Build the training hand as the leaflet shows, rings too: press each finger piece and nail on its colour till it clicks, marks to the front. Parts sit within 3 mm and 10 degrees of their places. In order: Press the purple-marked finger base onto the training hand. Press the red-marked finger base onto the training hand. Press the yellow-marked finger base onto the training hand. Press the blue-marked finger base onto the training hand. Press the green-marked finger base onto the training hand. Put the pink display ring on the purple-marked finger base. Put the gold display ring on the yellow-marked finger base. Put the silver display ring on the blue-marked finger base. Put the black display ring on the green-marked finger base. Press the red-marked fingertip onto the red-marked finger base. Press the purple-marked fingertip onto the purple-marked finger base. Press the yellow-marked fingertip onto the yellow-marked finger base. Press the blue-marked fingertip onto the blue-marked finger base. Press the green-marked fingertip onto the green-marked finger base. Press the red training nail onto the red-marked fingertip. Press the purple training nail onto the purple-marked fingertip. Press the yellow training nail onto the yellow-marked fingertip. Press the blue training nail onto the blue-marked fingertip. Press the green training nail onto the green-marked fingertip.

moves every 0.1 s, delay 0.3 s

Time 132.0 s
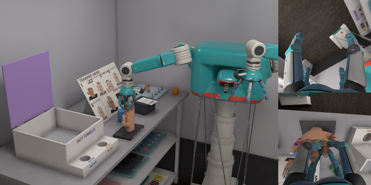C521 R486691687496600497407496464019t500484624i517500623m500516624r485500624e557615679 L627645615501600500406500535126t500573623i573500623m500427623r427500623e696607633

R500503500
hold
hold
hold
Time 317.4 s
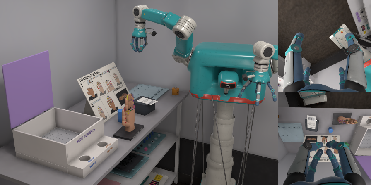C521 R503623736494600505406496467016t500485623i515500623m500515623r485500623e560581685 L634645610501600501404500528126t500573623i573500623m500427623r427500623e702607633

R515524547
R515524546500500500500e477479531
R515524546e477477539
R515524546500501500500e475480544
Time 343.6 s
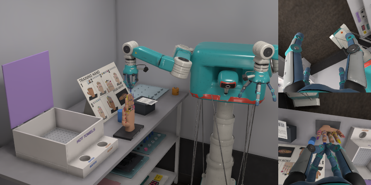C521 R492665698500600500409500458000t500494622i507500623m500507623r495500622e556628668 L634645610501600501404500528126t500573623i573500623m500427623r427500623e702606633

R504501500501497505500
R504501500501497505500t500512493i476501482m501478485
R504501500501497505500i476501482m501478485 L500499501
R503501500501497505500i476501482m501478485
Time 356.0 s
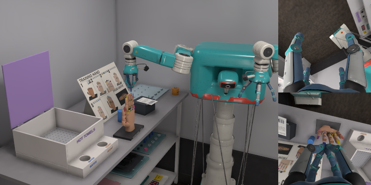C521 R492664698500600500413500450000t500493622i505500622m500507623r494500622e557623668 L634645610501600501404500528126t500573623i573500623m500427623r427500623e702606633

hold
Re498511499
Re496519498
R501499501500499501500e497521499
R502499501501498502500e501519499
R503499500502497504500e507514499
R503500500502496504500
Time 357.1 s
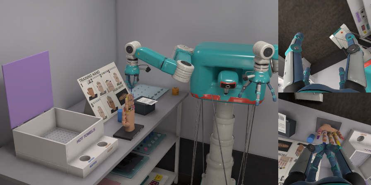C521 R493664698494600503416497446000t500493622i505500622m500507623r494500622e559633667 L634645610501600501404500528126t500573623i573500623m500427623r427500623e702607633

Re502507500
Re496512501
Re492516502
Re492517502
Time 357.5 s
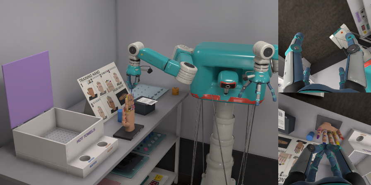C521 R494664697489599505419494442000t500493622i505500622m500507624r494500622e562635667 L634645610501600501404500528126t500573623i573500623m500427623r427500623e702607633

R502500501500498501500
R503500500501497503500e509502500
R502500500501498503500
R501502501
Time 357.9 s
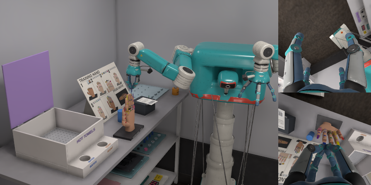C521 R493665697488599505419493442000t500493622i505500622m500507624r494500622e560641668 L634645610501600501404500528126t500573623i573500623m500427623r427500623e702607633

R500504501
R500503501e498509501
R500503501
R499503502
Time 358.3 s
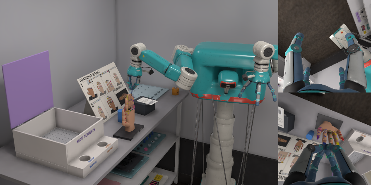C521 R494666697485599506421492440000t500493622i505500622m500507624r494500622e563642668 L634645610501600501404500528126t500573623i573500623m500427623r427500623e702606633

R498502502
R497502503e498495500
R497501503e501492499
R498500502e501492499
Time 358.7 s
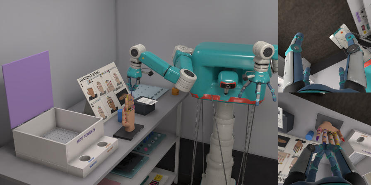C521 R494667697485599506421492440000t500493622i505500622m500507624r494500622e562645668 L634645610501600501404500528126t500573623i573500623m500427623r427500623e702607633

R498501501e502496499
R499501501
R500501501
R500502502
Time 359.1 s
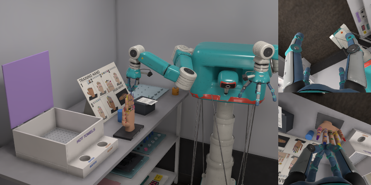C521 R493669698485599506421492440000t500493622i505500622m500507624r494500622e562643668 L634645610501600501404500528126t500573623i573500623m500427623r427500623e702606633

R500502501
R500501501
R499500502499500499500
R499500502498500497500e496490499
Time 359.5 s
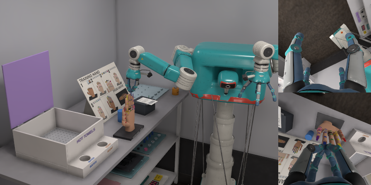C521 R492670698485599506421492440000t500493622i505500622m500507624r494500622e562643668 L634645610501600501404500528126t500573623i573500623m500427623r427500623e702607633

R498500502498500496500i473500479m499468474r529500474e494485499
R498499502499500496500m499468474
R499499501499500498500m499468474e496493500
R500499501500500501500m499468473e502501500
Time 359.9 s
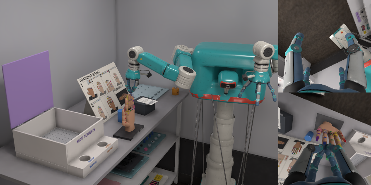C521 R492670698488599504420493440000t500493622i505500622m500507624r494500622e562641668 L634645610501600501404500528126t500573623i573500623m500427623r427500623e702606633

Rm499468473
Rm499468474
R500499501500500500500m499468474
Rm499468474
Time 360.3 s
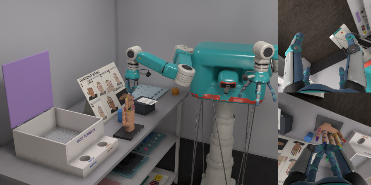C521 R492670698490599503420494440000t500493622i505500622m500507624r494500622e560638668 L634645610501600501404500528126t500573623i573500623m500427623r427500623e702606633

Rm499468473
Rm499468473
R500500501500499501500m499468474
R500501501501497502500t499521485m499468474e504497500
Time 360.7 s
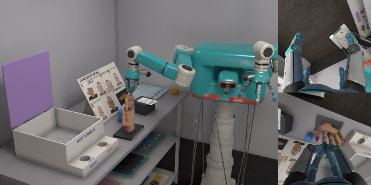C521 R492670698490599504420494440000t500493622i505500622m500507624r494500622e561639668 L634645610501600501404500528126t500573623i573500623m500427623r427500623e702606633

Rt499521485m499468474
Rt499521485m499468473
Rt499521485m498468473
Rt499521485m498468473
Rt499521485m498468474
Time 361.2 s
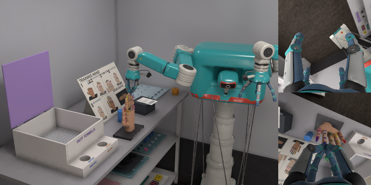C521 R492671698489599504422494438000t500493622i505500622m500507624r494500622e562638668 L634645610501600501404500528126t500573623i573500623m500427623r427500623e702607633

Rt499521485m498468474
R501499502t499521485m498468474
R501500502t499521485m498468473
R500500501t499521485m498468473
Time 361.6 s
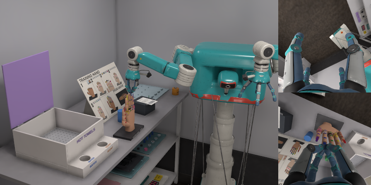C521 R492671698489599504422494438000t500493622i505500622m500507624r494500622e562638668 L634645610501600501404500528126t500573623i573500623m500427623r427500623e702606633

R500501501t499521485m498468473
Rt499521485m498468473
R500499501t499521485m498468473
Rt499521485m498468473
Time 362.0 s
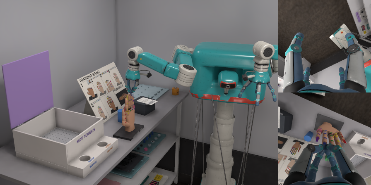C521 R492671698488599504422494438000t500493622i505500622m500507624r494500622e562638668 L634645610501600501404500528126t500573623i573500623m500427623r427500623e702607633

Rt499521485m498468473
Rt499521485m498468473
Rt499521485m498468473
Rt499521485m498468473
Rt499518488i477499483m498472479r526500479
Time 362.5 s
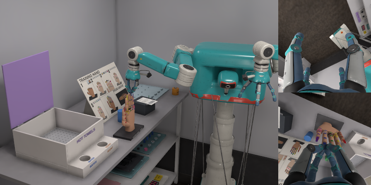C521 R492671698489599504422494438000t500493622i505500622m500507624r494500622e562638668 L634645610501600501404500528126t500573623i573500623m500427623r427500623e702607633

Rt500508496i489500494m499487493r512500493
Rt500499500i501500500m500501500r499500500
Rt500498500i502500500m500502500r498500500
Rt500497499i503500499m500503499r497500499
Rt500497499i503500499m500503499r497500499
Rt500497500i503500500r497500500
Rt500499500
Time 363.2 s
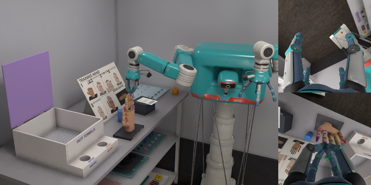C521 R492671698489599504422494438005t500491623i507500623m500509624r492500623e562638668 L634645610501600501404500528126t500573623i573500623m500427623r427500623e702607633

Ri504500501m500503500r498500501
Rt500499501m500502500r498500501
hold
hold
R500498501499500498500r499500500
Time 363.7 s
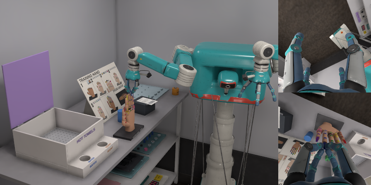C521 R492671698489599504422494438010t500488622i510500623m500512623r489500622e562638668 L634645610501600501404500528126t500573623i573500623m500427623r427500623e702607633

R500498502498500496500e493487500
R500498502498500496500
R500497501498500496500e495484500
R499498501498501495500
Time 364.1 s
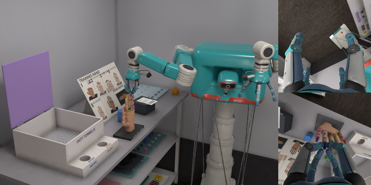C521 R492671698490599504422494438013t500487623i513500623m500513623r488500623e562638668 L634645610501600501404500528126t500573623i573500623m500427623r427500623e702607633

R499498501498500495500e494486500
hold
hold
hold
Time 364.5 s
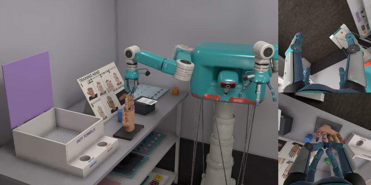C521 R492671698497600501421498438013t500487624i513500623m500513623r487500623e559631668 L634645610501600501404500528126t500573623i573500623m500427623r427500623e702606633

Rt500506500i495500500m500494500r505500500
hold
Rt500506500i495500500r505500500
Rt500506500i495500500m500494500r505500500
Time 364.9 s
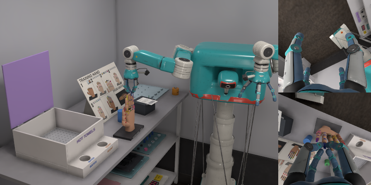C521 R492671698499600500422499438013t500487624i513500623m500513623r487500623e558629668 L634645610501600501404500528126t500573623i573500623m500427623r427500623e702607633

Rt500501499i494500500m500498499r506500500
Rt500503498i495500499m500497498r505500499
Rt500509494i489500493m500488492r510500493
Rt500516491i482500487m500479487r518500487
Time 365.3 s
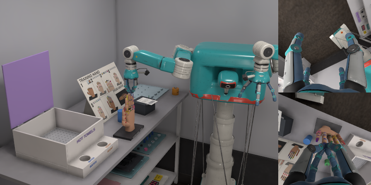C521 R492671698499600500422499438004t500492624i509500624m500509624r491500624e558629668 L634645610501600501404500528126t500573623i573500623m500427623r427500623e702606633

Rt500519488i476500481m500473481r523500482
Rm500474482r521500484
Rr520500485
Ri477500483m500475483r520500485
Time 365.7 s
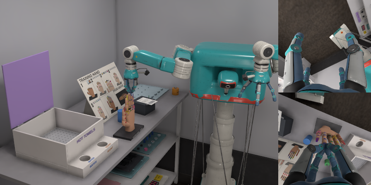C521 R492671698499600500422499438002t500493623i507500623m500508623r495500623e558629668 L634645610501600501404500528126t500573623i573500623m500427623r427500623e702607633

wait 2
R500499501t500521485i472500477m500470477r525500479
R500501501500500499500t500516490i478500484m500476484r519500486
R500502501
R500503501m500477484
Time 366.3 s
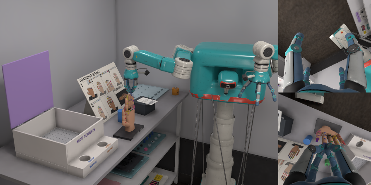C521 R492671698499600500422499438000t500494623i507500623m500508623r496500622e558629668 L634645610501600501404500528126t500573623i573500623m500427623r427500623e702607633

R500504501t500518488i475501481m500474481r521500483
R500505500501500500500t500520486i473501479m500471478r524500481
R500506500t500522484i470501476m500469475r526500478
R500507501
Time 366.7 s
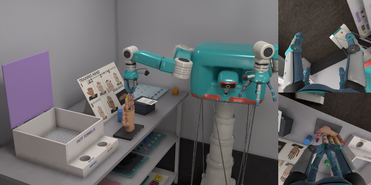C521 R492671698500600500422500438000t500494623i507500623m500507623r496500622e557629668 L634645610500600500404500528126t500573623i573500623m500427623r427500623e702606633

R500508501i471501476
R500509501i471501476
R500510501
R499500500500500500500
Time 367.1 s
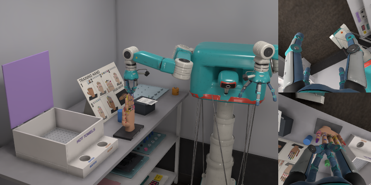C521 R492672698499600501422500438000t500494623i507500623m500507623r497500621e558630668 L635645610500600500404500528126t500573623i573500623m500427623r427500623e702606633

hold
hold
hold
hold
hold
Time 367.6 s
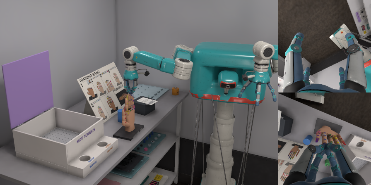C521 R492672698499600500422499438000t500494623i507500623m500507623r497500621e558630668 L634645610501600501404500528126t500573623i573500623m500427623r427500623e702607633

R500498501500500499500
R500495501
hold
hold
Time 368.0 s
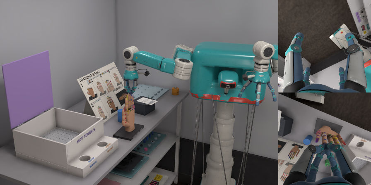C521 R492672698499600501422500438000t500494623i507500623m500507623r497500621e558630668 L634645610501600500404500528126t500573623i573500623m500427623r427500623e702607633

hold
R500494501e501493500
R500493500e502491499
Ri470500475e502493500
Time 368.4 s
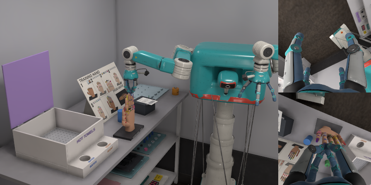C521 R492671698500600501422501438000t500494623i507500623m500507623r497500621e557629668 L634645610501600501404500528126t500573623i573500623m500427623r427500623e702607633

hold
R500499501
hold
hold
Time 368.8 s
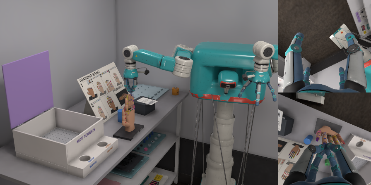C521 R492670698500600501422500438000t500494623i507500623m500507623r496500621e558627668 L634645610501600500404500528126t500573623i573500623m500427623r427500623e702606633

R500498501
R500497501
hold
hold
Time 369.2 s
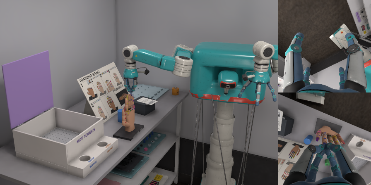C521 R492670698500600501422500438000t500494623i507500623m500507623r496500621e558626668 L634645610501600501404500528126t500573623i573500623m500427623r427500623e702606633

hold
R500497501
R500496501
hold
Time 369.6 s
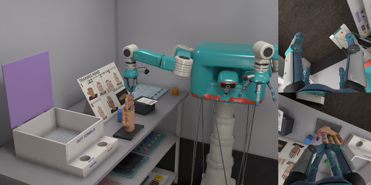C521 R492669698500600501422500438000t500494623i507500623m500507623r496500621e558626668 L634645610501600501404500528126t500573623i573500623m500427623r427500623e702606633

R501498501
hold
hold
R500493501
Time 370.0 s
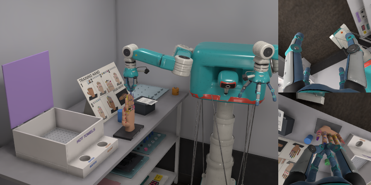C521 R492668698500600501422500438000t500494623i507500623m500507623r496500621e558626668 L634645610501600501404500528126t500573623i573500623m500427623r427500623e702606633

R500488501
R500487501
R500490501
hold
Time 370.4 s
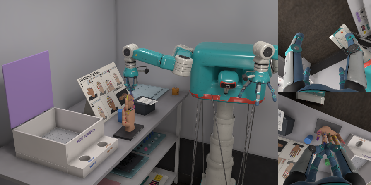C521 R492668698500600501422500438000t500494623i507500623m500507623r497500621e558625668 L634645610501600501404500528126t500573623i573500623m500427623r427500623e702607633

hold
hold
R501498501
hold
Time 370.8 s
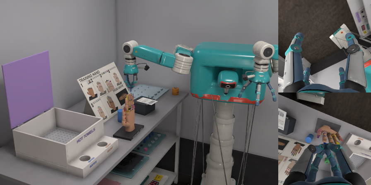C521 R492664698500600501422500438000t500494623i507500623m500507623r496500621e557623668 L634645610501600501404500528126t500573623i573500623m500427623r427500623e702606633

hold
R500499501
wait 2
Re499508499
Re496515499
Re496519499
R501500501501499502500e500520499
R503500500502498504500e506518499
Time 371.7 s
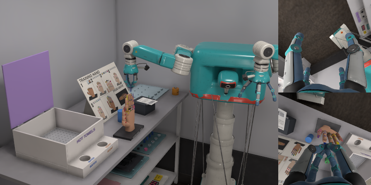C521 R492664698500600501422500438000t500494623i507500623m500507623r496500621e557624668 L634645610501600501404500528126t500573623i573500623m500427623r427500623e702606633

R505500500502497505500
R505500500502496505500
R504501500502496505500e510512500
R504501500502496505500e508516501
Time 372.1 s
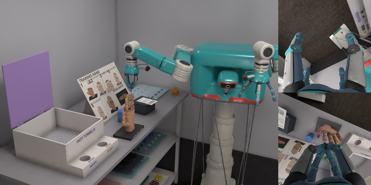C521 R493664698496600503423498436000t500495623i507500623m500507623r497500621e557632668 L634645610501600501404500528126t500573623i573500623m500427623r427500623e702606633

R503501500e507515500
R501502501501499501500e500513501
R500503501e498510501
R500503501
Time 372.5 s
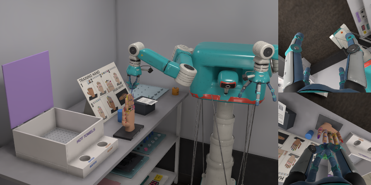C521 R494665697488599505427495432000t500494623i507500623m500507623r496500621e562638668 L634645610501600501404500528126t500573623i573500623m500427623r427500623e702606633

R500503501
R500504502
R498503502
R497502502e499495500
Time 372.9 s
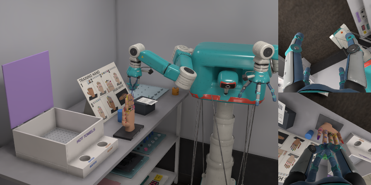C521 R494667697488599506427495431000t500494623i507500623m500507623r496500621e562642668 L634645610501600501404500528126t500573623i573500623m500427623r427500623e702607633

R497501502e501491499
R498500502e501492499
R498500502500500501500e500496500
R499501502e501499500
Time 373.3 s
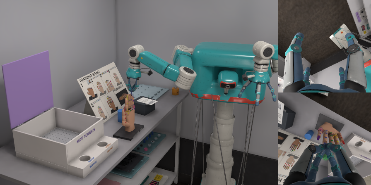C521 R493668698488599506427495431000t500494623i507500623m500507623r496500621e562642668 L634645610501600501404500528126t500573623i573500623m500427623r427500623e702606633

R500502501
R500501501
R500501501
R500501501
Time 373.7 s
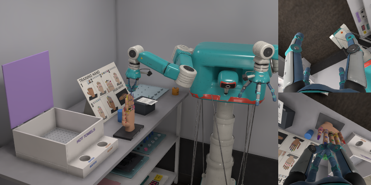C521 R493669698487599506427495431000t500494623i507500623m500507623r496500621e562639668 L634645610501600501404500528126t500573623i573500623m500427623r427500623e702606633

R500501502499500499500
R499500502498500497500e494491500
R498500502498500496500e492486500
R498499502498500496500e492485500
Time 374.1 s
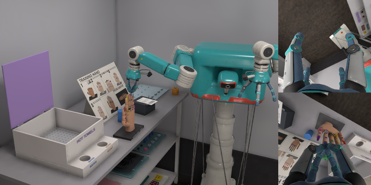C521 R493670698487599506427495431000t500494623i507500623m500507623r496500621e563640668 L634645610501600501404500528126t500573623i573500623m500427623r427500623e702607633

R499499501
hold
R500499501500500500500
hold
